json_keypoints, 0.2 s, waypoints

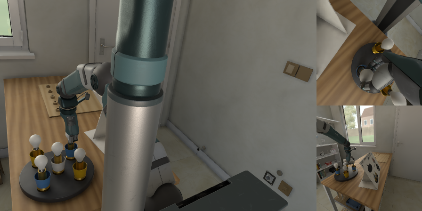R 671 39 162, 60 -6 -80, -80 8 -60, 39, tips 15 20 124, 22 74 125, 4 73 125. Base. Camera -235 280 796, 71 -55 -44, -55 -82 14
{"arm": {"points": [599.4, 45.7, 257.9, 694.5, 36.4, 179.6, 647.8, 41.0, 144.3], "thumb": [15.2, 19.5, 124.1], "index": [21.7, 73.6, 125.2], "middle": [3.8, 72.8, 124.7]}, "base": [0.0, 0.0, 0.000]}

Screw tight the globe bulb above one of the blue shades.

{"arm": {"points": [601.9, 59.5, 257.8, 687.8, 34.3, 175.0, 654.3, 44.1, 148.7], "thumb": [15.5, 30.2, 122.3], "index": [21.1, 66.3, 123.9], "middle": [4.0, 69.4, 123.7]}}
